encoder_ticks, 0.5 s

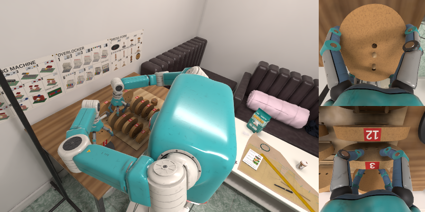R joints 41 44 -46 91 59 -89 16, 466 -279 111, 1 1 -100, 89 46 1, 51, tips 0 -32 123, 32 0 123, 0 32 123, -32 0 123. L joints 74 9 -76 64 -104 81 -86, 460 -24 145, -2 -1 -100, -90 -44 2, 126, tips 0 81 118, 77 0 119, 0 -75 119, -78 0 118. Torso joints 528. Base. Camera 58 477 917, 13 -75 -65, -95 -28 13
2510,2552,1520,3079,2723,1033,2225,51,0,-32,123,32,0,123,0,32,123,-32,0,123,2889,2149,1183,2774,860,2968,1075,126,0,81,118,77,0,119,0,-75,119,-78,0,118,528,0,0,2048

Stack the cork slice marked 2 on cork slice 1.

2510,2552,1520,3080,2723,1033,2225,34,0,-24,123,24,0,123,0,22,123,-25,0,123,2889,2150,1183,2775,862,2969,1075,126,0,86,114,82,0,118,0,-80,119,-83,0,116,528,0,0,2048
